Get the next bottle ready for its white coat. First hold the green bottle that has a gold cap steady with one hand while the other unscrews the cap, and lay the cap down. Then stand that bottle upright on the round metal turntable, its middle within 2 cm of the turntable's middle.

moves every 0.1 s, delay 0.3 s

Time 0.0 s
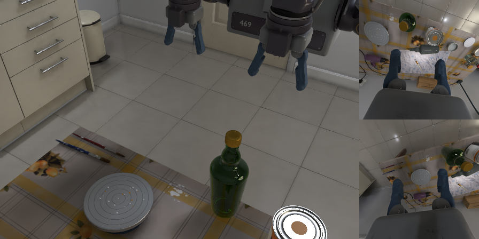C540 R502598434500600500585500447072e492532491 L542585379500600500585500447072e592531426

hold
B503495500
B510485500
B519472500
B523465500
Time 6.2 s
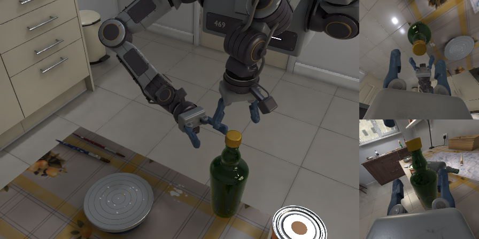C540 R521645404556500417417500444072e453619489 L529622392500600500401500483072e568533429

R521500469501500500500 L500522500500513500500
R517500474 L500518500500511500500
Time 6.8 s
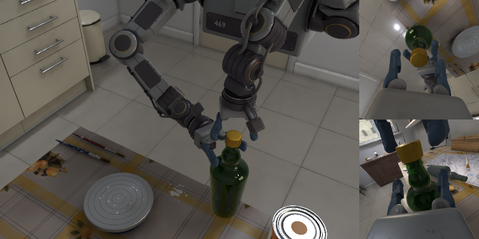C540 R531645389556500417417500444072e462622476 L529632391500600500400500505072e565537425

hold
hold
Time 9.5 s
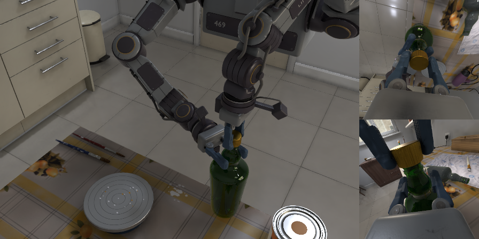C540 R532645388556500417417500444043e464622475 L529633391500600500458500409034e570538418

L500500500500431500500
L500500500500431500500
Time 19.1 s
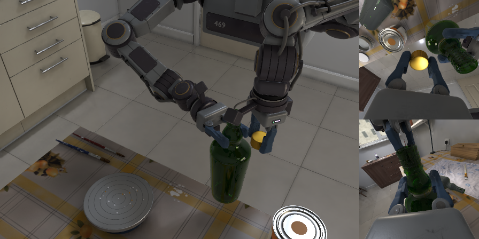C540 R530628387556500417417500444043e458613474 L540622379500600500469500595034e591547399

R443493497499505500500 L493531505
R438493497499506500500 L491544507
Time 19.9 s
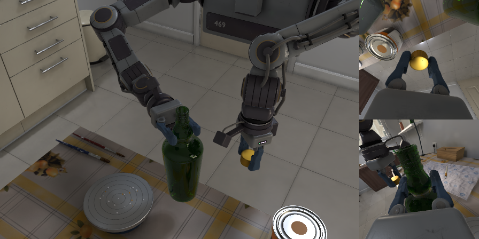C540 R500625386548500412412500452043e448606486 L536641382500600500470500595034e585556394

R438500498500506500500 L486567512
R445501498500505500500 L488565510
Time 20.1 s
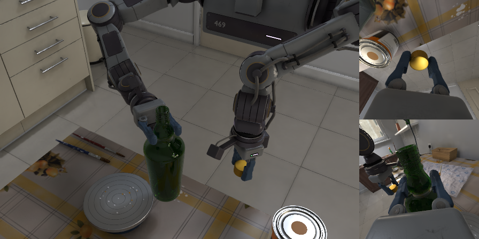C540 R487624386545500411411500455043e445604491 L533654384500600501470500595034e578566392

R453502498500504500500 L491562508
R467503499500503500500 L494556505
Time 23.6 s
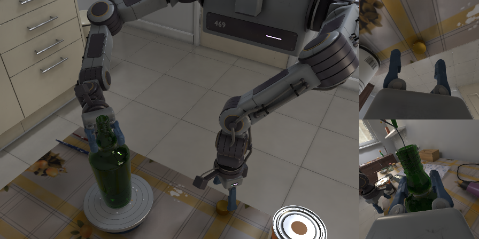C540 R460631385538500407407500462043e446606492 L528675389499600500469500595072e571577393

hold
L500499500
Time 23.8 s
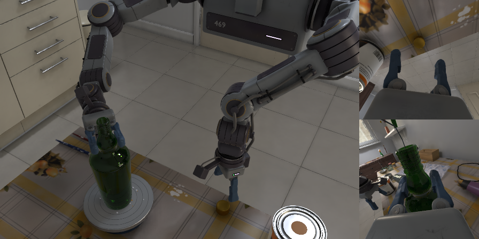C540 R461631385537500407407500463043e446606492 L528668389499600500469500595072e572574393

hold
hold
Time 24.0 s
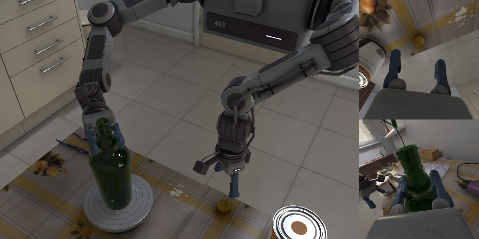C540 R460631385537500407407500463043e446606492 L528667389499600500469499595072e572573393

R500501500500500500529
hold
hold
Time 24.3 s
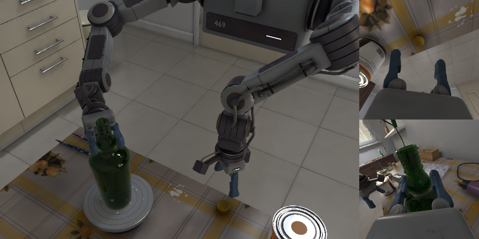C540 R460631385537500407407500463043e446606492 L528667389499600500469499595072e572573393

hold
hold
hold
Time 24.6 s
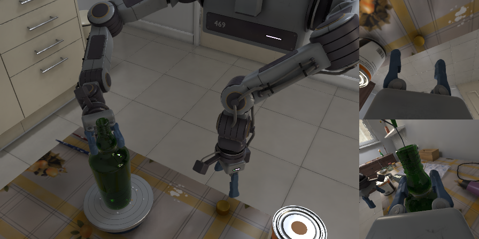C540 R460631385537500407407500463045e446606492 L528667389499600500469499595072e572573393

hold
hold
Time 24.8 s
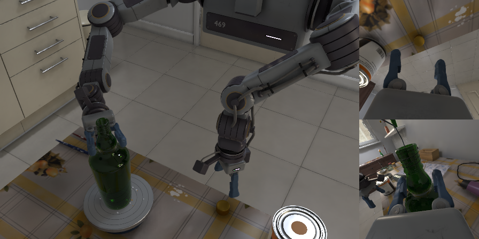C540 R460632385537500407407500463061e446606492 L528667389500600500469499595072e572573393

R499499504
R497499509
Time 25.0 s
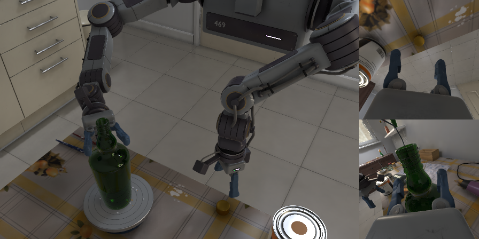C540 R460632385537500407407500463072e446606492 L528667389499600501469499595072e572573393

R492499520
R486498533
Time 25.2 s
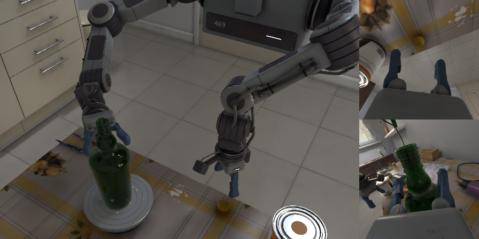C540 R460632385537500407407500463072e446606492 L528667389499600500469499595072e572573393

R481497544
R479495550
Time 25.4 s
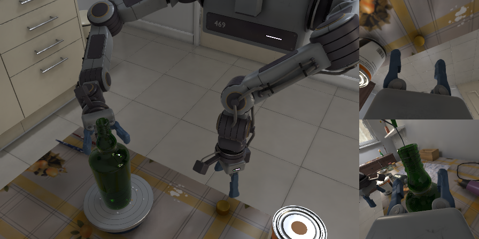C540 R459631387537500407407500463072e445606494 L528667389499600501469499595072e572573393

R481496547
R485497537
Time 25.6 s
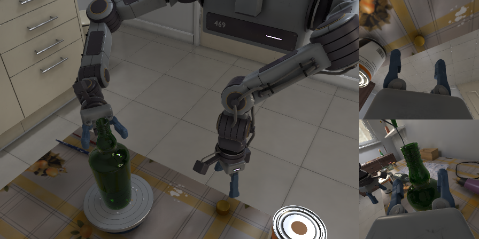C540 R457631394537500407407500463072e443604500 L528667389499600501469499595072e572573393

R491498524
R495498513
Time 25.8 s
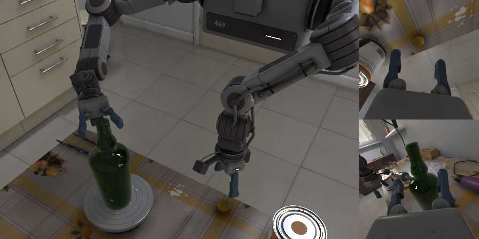C540 R453630402537500407407500463072e442602507 L528667389499600501469499595072e572573393

R498499505
hold
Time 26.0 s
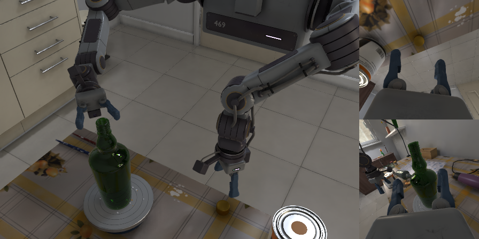C540 R452630406537500407407500463072e442601510 L528667389499600501469499595072e572573393

hold
hold
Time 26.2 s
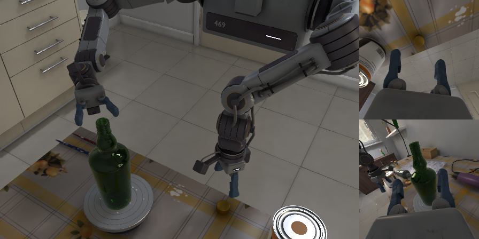C540 R451630408537500407407500463072e442601512 L528667389499600501469499595072e572573393

hold
hold
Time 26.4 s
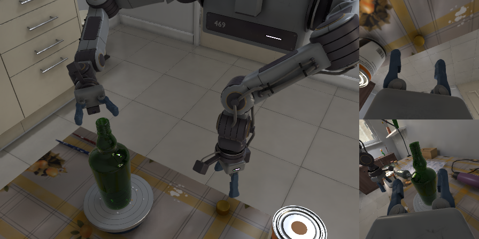C540 R451630408537500407407500463072e442601513 L528667389499600501469499595072e572573393

hold
hold
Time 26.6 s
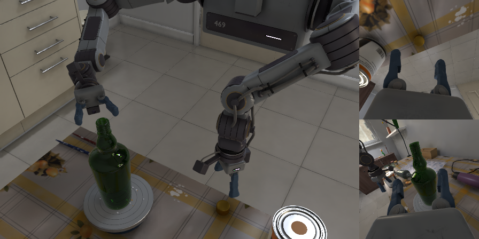C540 R451630408537500407407500463072e442601513 L528667389499600501469499595072e572573393

hold
hold
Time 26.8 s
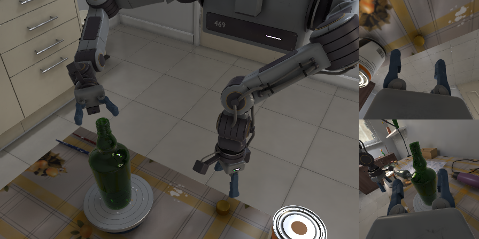C540 R451630408537500407407500463072e442601513 L528667389499600501469499595072e572573393

hold
hold
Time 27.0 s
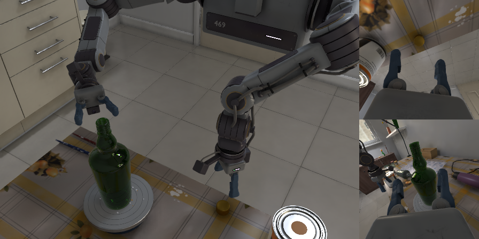C540 R451630408537500407407500463072e442601513 L528667389499600501469499595072e572573393

done
